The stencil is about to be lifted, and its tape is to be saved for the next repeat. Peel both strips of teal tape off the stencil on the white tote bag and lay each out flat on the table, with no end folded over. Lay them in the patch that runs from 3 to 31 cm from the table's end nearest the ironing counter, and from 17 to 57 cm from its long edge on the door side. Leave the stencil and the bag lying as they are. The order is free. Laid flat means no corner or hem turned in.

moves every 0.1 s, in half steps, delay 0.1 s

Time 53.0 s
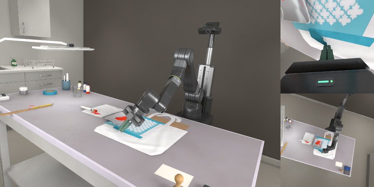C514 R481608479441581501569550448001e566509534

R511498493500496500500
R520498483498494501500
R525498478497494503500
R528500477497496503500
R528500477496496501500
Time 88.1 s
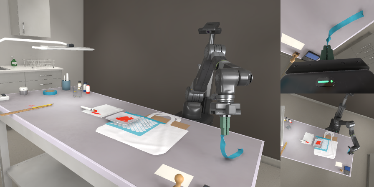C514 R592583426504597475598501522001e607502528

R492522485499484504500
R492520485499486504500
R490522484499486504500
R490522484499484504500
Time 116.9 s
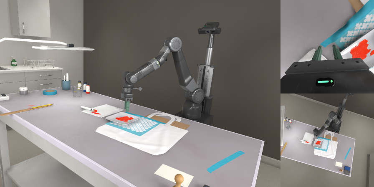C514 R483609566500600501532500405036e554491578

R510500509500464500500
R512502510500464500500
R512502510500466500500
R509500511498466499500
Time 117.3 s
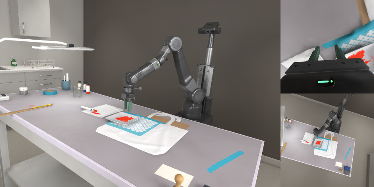C514 R485609568501600500558499418050e554490580

R510500509498464499500
R510502509500464500500
R510502509499466502500
R510504509500470500500
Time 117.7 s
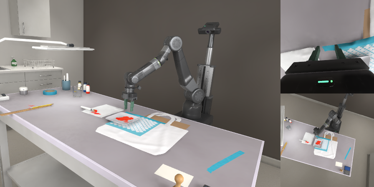C514 R487610570501600499575499434050e555490580

R508506509500476500500
R505510506500486500500
R503512503
R502508501
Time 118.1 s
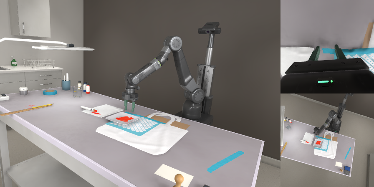C514 R488612571501600499586499448050e554490581

hold
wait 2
R504500499
R504502499
R502502501
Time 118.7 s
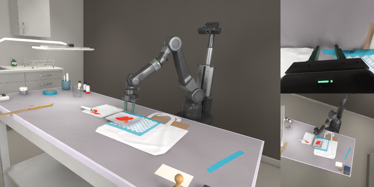C514 R488613571501600499586499448050e554490580

R502502501
R502502501
R504502501
R502502501
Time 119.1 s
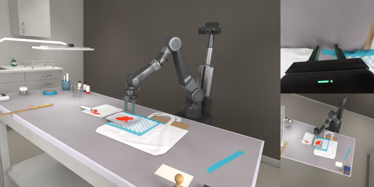C514 R488614571501600499586499448050e553491580

R502504501
R502498501
hold
hold
hold
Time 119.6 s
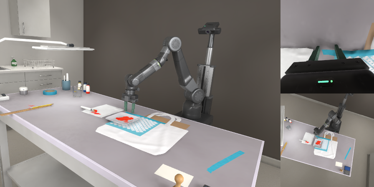C514 R488614571501600499586499448050e553491580

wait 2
R504498499
R507500496
R507500496
R507500496
hold
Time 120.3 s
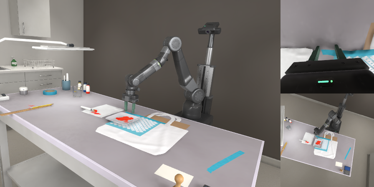C514 R488614571501600500586499448050e554490580

hold
hold
R507498498
hold
hold
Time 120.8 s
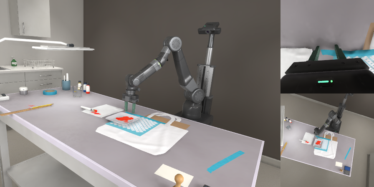C514 R489614570501600500586499448050e554490580

hold
R504500499
R505500497
R507498498
hold
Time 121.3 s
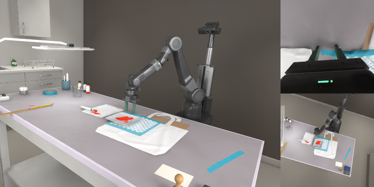C514 R489614570501600500586499448050e554490580

R505496497
R505496497
R505494497
R504494499
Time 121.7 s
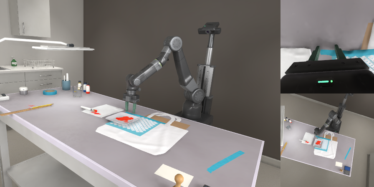C514 R490614570501600499586499448050e555490580

R504494499
R504494499
R506496500
R506496500
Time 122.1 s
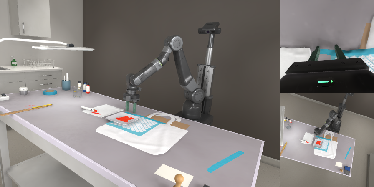C514 R491613569501600499586499448050e556489580

hold
hold
hold
R497498503
R489498507
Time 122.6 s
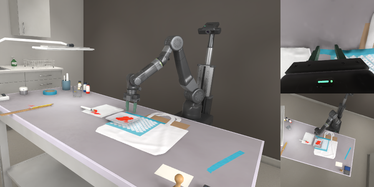C514 R490612570501600499586499448050e556489580

R489500509
R489502507
hold
hold
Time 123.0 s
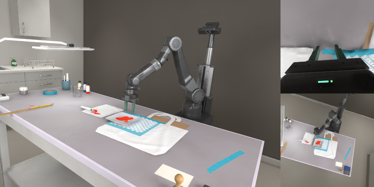C514 R488613571501600499586498448050e554490580

hold
R507502498
R510504495
R510502495
R509500497
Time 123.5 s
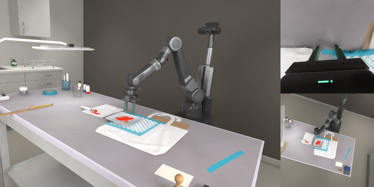C514 R489614570501600499586499448050e554490580

R509498497
R507498496
R507498498
R507496498
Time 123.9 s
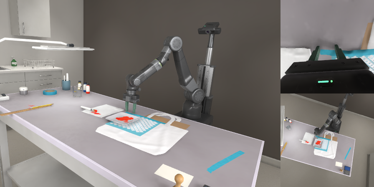C514 R490614569501600499586499448050e555490580

R507496498
R507496498
R507496498
hold
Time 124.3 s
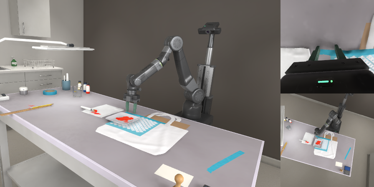C514 R491613569501600499586499448050e556489580

R504498499
hold
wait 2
R502494501
R504492501
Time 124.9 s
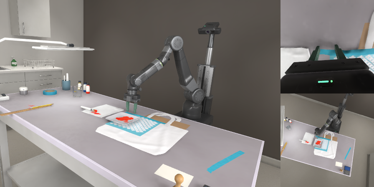C514 R491613569501600499586499448050e556489580

R504490501
R504492499
R502494499
hold
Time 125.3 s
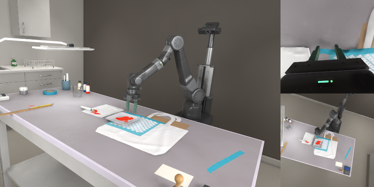C514 R492611569501600499586499448050e557489580

hold
R494498506
R484500512
R482504511
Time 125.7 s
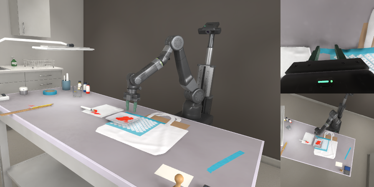C514 R490611570501600499586499448050e556489580

R487506509
R494504505
hold
hold
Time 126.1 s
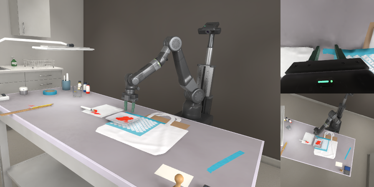C514 R488612571501600499586499448050e554490580

R509496497
R517494493
R519494491
R517498493
R509502497
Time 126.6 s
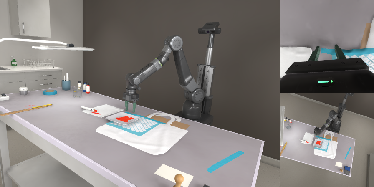C514 R490612570501600499586499448050e556489580

R504506499
R502508501
R502506501
R502504501
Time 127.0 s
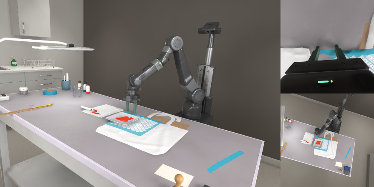C514 R491613569501600499586499448050e555490579

hold
hold
R502502501
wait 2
R504498501
R504494501
R502490499
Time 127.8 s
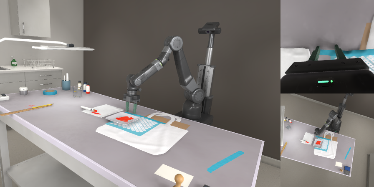C514 R491614569501600499586499448050e555490579

R502488499
R504488499
R504490499
hold
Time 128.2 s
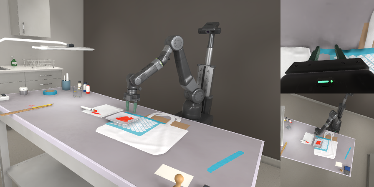C514 R491611569501600499586499448050e557489580

hold
hold
R500498494500486500540
R499500489499476502500
R499502489499478502500
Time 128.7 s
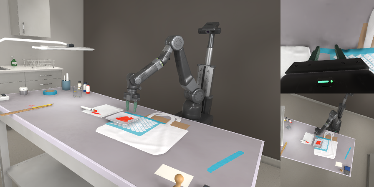C514 R491611568501600499589499454050e557489579

R500502494502486501500
R501504496
R502508499
R502506501
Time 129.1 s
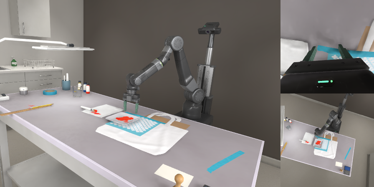C514 R490612567501600500592499462086e556489578

hold
hold
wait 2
R502500501
R502502501
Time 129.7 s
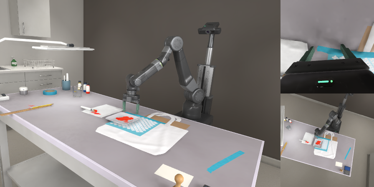C514 R490613567501600500592499462090e556490578

hold
R504502499
R504502499
R502502501
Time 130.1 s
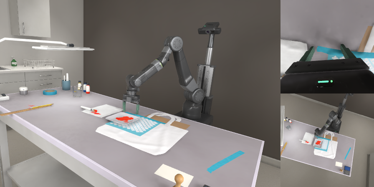C514 R490614566501600500592499462090e555490578

R502502501
R502498501
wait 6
R506500500
R509500498
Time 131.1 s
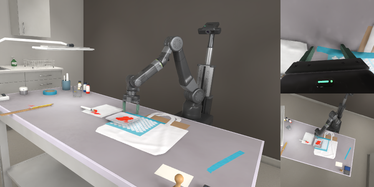C514 R490614566501600500592499462090e555490578

R511500497
R509500497
R509500498
R509500498
